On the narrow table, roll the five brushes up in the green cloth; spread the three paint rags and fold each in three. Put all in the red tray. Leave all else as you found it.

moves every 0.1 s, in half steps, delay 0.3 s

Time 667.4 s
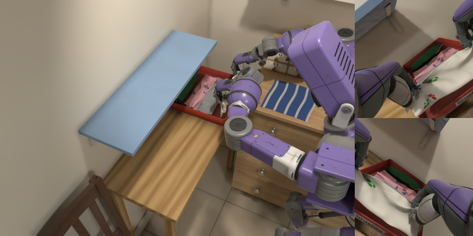C547 R563758559494600503411493545000t517545621i520560626m504556625r488552622e662702539 L541758519494600503584507447000t517455621i519441625m504444625r488448622e543714431

L504506503
hold
hold
hold
hold
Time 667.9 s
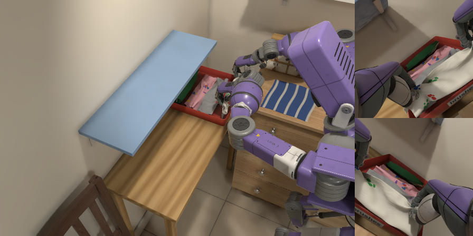C547 R565764562494600503411493545000t517545621i520560626m504556625r488552622e663703539 L543764521494600504584507447000t517455621i519441625m504444625r488448622e546717433

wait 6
R498512501 L500508500
R498524501499500498500 L498518501499500498500
R498528501 L496522502
R496528502499500498500 L496520502499500498500
R493522504501500497500 L495516503499500498500
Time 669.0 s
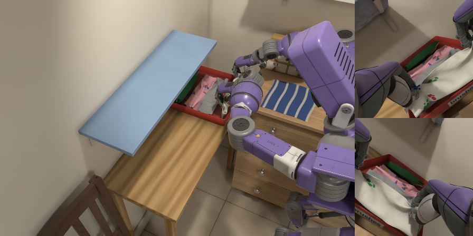C547 R565765562494600503411493545000t517545621i520560626m504556625r488552622e663703539 L543765521494600504584507447000t517455621i519441625m504444625r488448622e546718433

R491518505 L491514505499500498500
R488516507499500498500 L488514507499500498500
R485516506 L488514507499500498500
R486514508499500498500 L486514508499500498500
R486514508 L484514509
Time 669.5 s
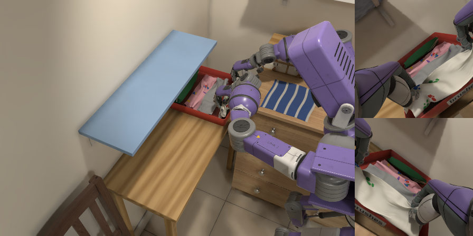C547 R564772563496600503411495545000t517545621i520560626m504556625r488552622e659704539 L542770522496600502585505447000t517455621i519441625m504444625r488448622e547720433

R484514509499500498500 L484514509499500498500
R484514509 L483514507
R484512509499500498500 L483514507
R485512506e478494501 L486514508
R486512508 L486514508499500498500
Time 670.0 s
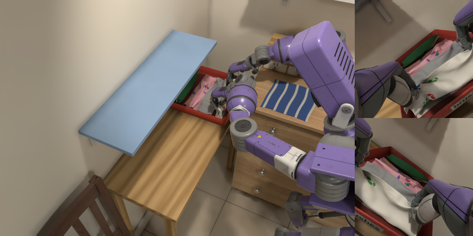C547 R560775565497600501411497545000t517545621i520560626m504556625r488552622e653705540 L538773524497600501585503447000t517455621i519441625m504444625r488448622e549722435

R486510508 L486514508
R489512506499500498500 L488514507
R489512506 L489514506
R489512506499500498500 L488514507499500498500
R489510504 L488514507
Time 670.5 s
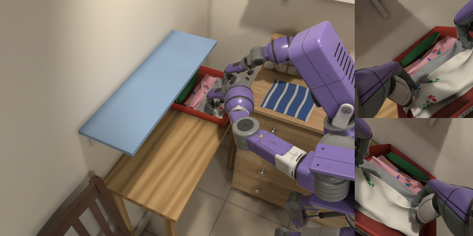C547 R556779567498600501411498545000t517545621i520560626m504556625r488552622e647705540 L533778526499600500585501447000t517455621i519441625m504444625r488448622e552723437

R490508503 L489512506
R493508504 L491512505
R495508503 L493512504
R496508502 L495510503
R498504501 L496506502
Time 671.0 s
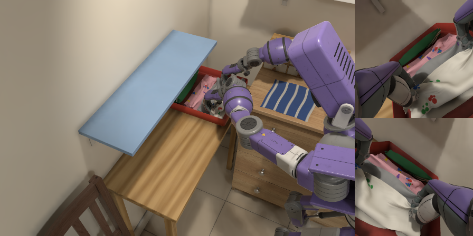C547 R553782568500600500411500545000t517545621i520560626m504556625r488552622e642706540 L530781528500600500585500447000t517455621i519441625m504444625r488448622e555724439

hold
hold
hold
R498500501t501516493i500483494m500493497 Lt501483492i501516494
R497502504t500506498i500489497m500497499r500504500 Lt500494498i501509497m500502499r500496500
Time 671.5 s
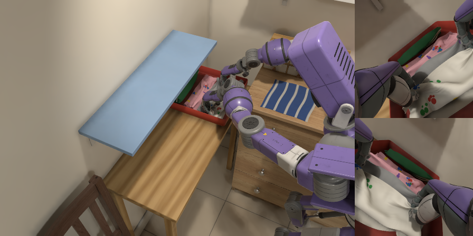C547 R552784569500600500411500545000t517545621i520560626m504556625r488552622e641707540 L529784529500600500585500447000t517455621i519441625m504444625r488448622e557725440

R496502505t499493502i501498499m500502500r500507500 L500502500t498507502i501502499m500498500r500493500
Rt498489502i501500499m500503500r500507500 Lt497511503i500499500m500497501r500492500
R496500502t498484502i500505499m500508500r500508500 L500502500t497515502i500495500m500493500r500492500
R496502502t499492501i500503500m500503500r500503500 Lt499508501i500497500m500497500r500497500
R496502502t500493500i500506500m500506500r500506500 L500502500t500507500i500494500m500494500r500494500
R496500502t500498500i500503500m500503500r500504500 Lt500502500i500498500m500498500r500497500
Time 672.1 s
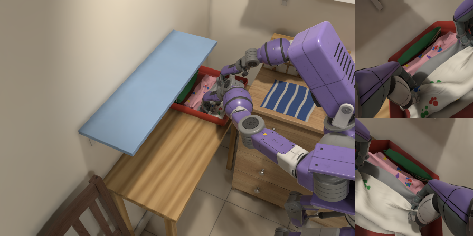C547 R551784570500600500411500545004t516539623i521558625m504558625r488558622e640707540 L529784529500600500585500447005t516461623i521442625m504442625r488441622e557725440

Rt500494500i500506500m500507500r500507500 Lt500506500i500493500m500494500r500493500
R499500503t500497500i500503500m500503500r500503500 Lt500502500i500497500m500498500r500498500
Rt500493500i500506500m500506500r500506500 Lt500506500i500493500m500493500r500494500
R498500501
R498500501
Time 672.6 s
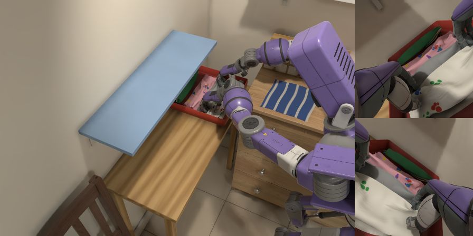C547 R551784570500600500411500545026t515527624i521567625m504568625r488568622e639707540 L529784529500600500585500447026t515474624i521433625m504433625r487432622e557725440

hold
hold
hold
R500490500 L500490500
R500480500 L500480500
R500472500 L500472500e489480497
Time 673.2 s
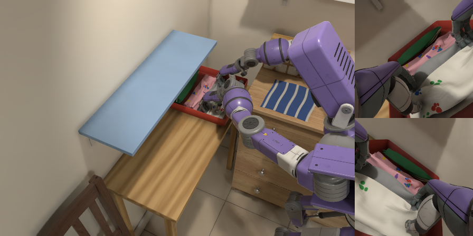C547 R550784570500600500411500545036t515521624i521572625m504572625r487573622e638707540 L529784529500600500585500447036t515478624i521428625m504427625r487428622e557725440

R500468500 L500468500
R500464500 L500464500
R500466500 L500466500
R500480500 L500478500
R500494500
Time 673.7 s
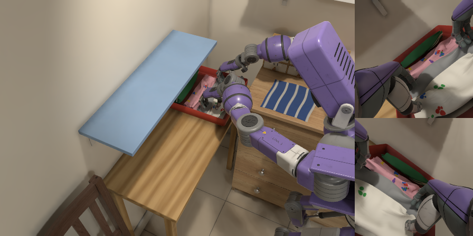C547 R550777570500600500411500545036t515521624i521572625m504572625r487573622e640705540 L529777529500600500585500447036t515478624i521427625m504427625r487428622e555721440

R500500500
hold
Rt500502500i500498500m500498500r500498500
R498504505t501504500m500499500
R499508510t501511498i500495499m500497499r500495500
R497510511t500503500i500497500m500496500
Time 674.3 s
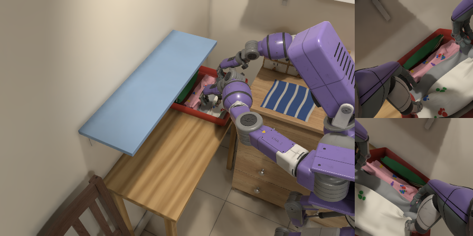C547 R550774570500600500411500545036t515521624i521572625m504572625r487573622e641704540 L529774529500600500585500447036t515478624i521427625m504427625r487428622e554719440

R496510509t500503500m500499500r500496500
R496510509t501509498i500494499m500497499r500497500
R496510509t500501501i500497501m500497501r500496500
R498510508t499500501i500497501m500497501r500496500
R498512505t499499502i500497501m500496501
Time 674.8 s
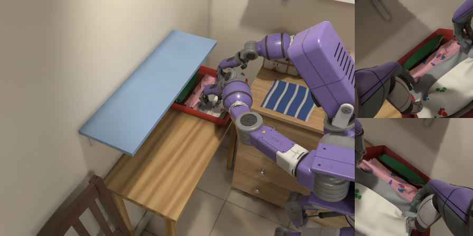C547 R550776573500600500411500545025t515528624i521567625m504568625r488567622e639705540 L529774529500600500585500447036t515478624i521427625m504427625r487428622e554719440

R500514504t500501500i500498500m500499500
R498518501t501511497i500493498m500496499e488500500
R500520500t500501500i500499500m500498500
R500520500i500501500m500498500
R500522500
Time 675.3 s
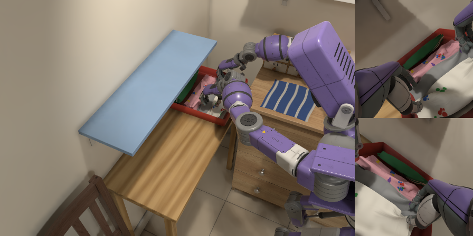C547 R549779574500600500411500545016t515532624i521562626m504564625r488562622e638707540 L529774529500600500585500447036t515478624i521427625m504427625r487428622e554719440

R500522500
R500518500
R500514500
R500508500
R500500500
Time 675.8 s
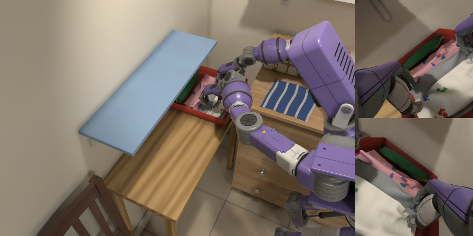C547 R549785574500600500411500545014t515532624i521561625m504562625r488562622e635708540 L529774529500600500585500447036t515478624i521427625m504427625r487428622e554719440

R499488498
R497476499
R495466498
R496458497
R496450497
